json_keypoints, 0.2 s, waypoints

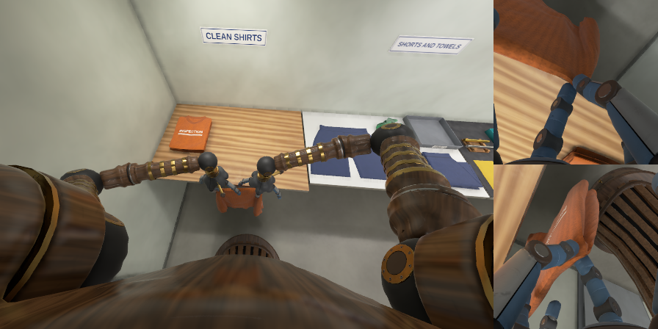R 440 -36 997, 0 3 -100, -97 23 1, 1, tips 0 -8 179, 115 0 177, -4 13 181, -116 0 177. L 441 190 997, 0 -4 -100, -97 23 0, 0, tips 0 8 182, 116 0 177, 2 -10 184, -116 0 177. Base. Head 5 60. Camera 104 7 1872, 49 4 -87, 9 -100 0
{"right": {"points": [440.9, -40.6, 1117.1, 450.8, -38.9, 997.1, 430.2, -34.0, 997.3], "thumb": [0.0, -7.9, 179.2], "index": [115.4, 0.0, 177.3], "middle": [-3.8, 12.9, 180.8], "ring": [-115.7, 0.0, 177.1]}, "left": {"points": [441.3, 194.1, 1117.3, 431.1, 192.1, 997.3, 450.6, 187.4, 997.4], "thumb": [0.0, 8.3, 181.6], "index": [115.7, 0.0, 177.2], "middle": [1.8, -10.1, 183.5], "ring": [-115.6, 0.0, 176.6]}, "base": [0.0, 0.0, 0.000], "head": [0.086, 1.047]}

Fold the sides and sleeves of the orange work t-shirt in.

{"right": {"points": [447.2, -41.2, 1091.1, 457.0, -39.2, 971.1, 437.6, -34.6, 971.3], "thumb": [0.0, 17.0, 161.9], "index": [115.3, 0.0, 177.3], "middle": [0.0, -26.7, 151.9], "ring": [-115.6, 0.0, 177.2]}, "left": {"points": [448.2, 194.7, 1091.1, 438.1, 192.5, 971.2, 457.6, 188.0, 971.3], "thumb": [0.0, -22.4, 161.0], "index": [115.4, 0.0, 177.4], "middle": [-0.3, 34.7, 151.5], "ring": [-115.2, 0.0, 176.7]}, "base": [0.1, 0.0, 0.000]}
